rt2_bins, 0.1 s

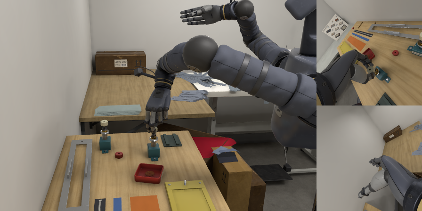R 463 -293 461, 91 37 -17, 37 -93 -4, 96, tips 15 -12 123, 21 106 124, 4 106 125, -13 107 122, -28 104 102. L 534 51 105, 0 0 -100, -12 -99 0, 18, tips 15 -30 124, 24 -62 126, 6 -63 125, -9 -40 59, -21 -39 54. Base. Camera 345 1056 545, 16 -93 -33, -98 -17 1

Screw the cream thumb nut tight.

0 128 128 128 128 128 128 0 128 128 128 128 128 128 128 128 128 128 128 128 128 128 128 128 128 128 128 128 87 247 128 128 128 128 128 128 128 128 128 128 128 128 128 128 128 128 128 128
